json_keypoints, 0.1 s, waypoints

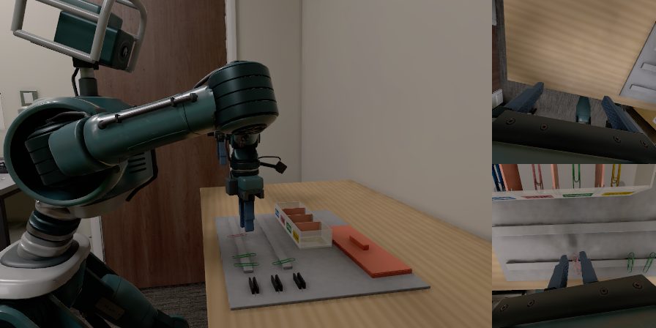R 371 -62 38, 1 0 -100, 19 -98 1, 22. L 344 282 146, 0 0 -100, 0 -100 0, 110. Base. Camera 258 -800 305, 15 98 -16, 99 -16 -2
{"right": {"points": [370.0, -61.8, 158.1, 366.8, -41.5, 38.0, 374.7, -83.1, 38.2]}, "left": {"points": [344.0, 281.9, 266.3, 344.0, 216.9, 146.3, 343.9, 346.9, 146.3]}, "base": [0.0, 0.0, 0.000]}

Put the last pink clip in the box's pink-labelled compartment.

{"right": {"points": [370.0, -61.8, 154.1, 366.8, -41.5, 34.0, 374.7, -83.1, 34.2]}, "left": {"points": [344.3, 282.1, 266.7, 344.3, 217.1, 146.7, 344.3, 347.1, 146.7]}, "base": [0.2, 0.4, 0.000]}
